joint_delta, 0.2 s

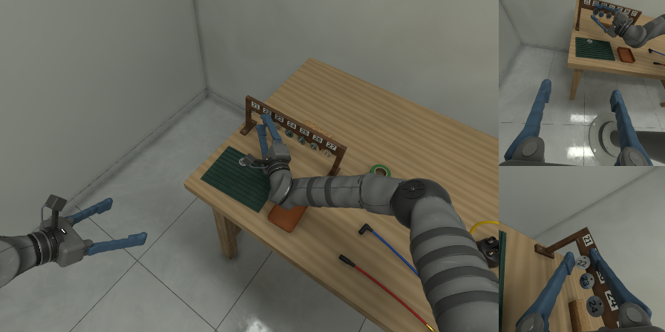R joints 78 9 -125 71 -5 -72 -97, 771 13 115, 97 23 0, 7 -30 95, 31. L joints 34 106 -65 131 127 -13 137, 415 349 155, 59 -52 -62, -63 -77 5, 124. Camera 132 42 829, 56 1 -83, 3 -100 0

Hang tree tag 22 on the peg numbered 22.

R500500500500500500500515
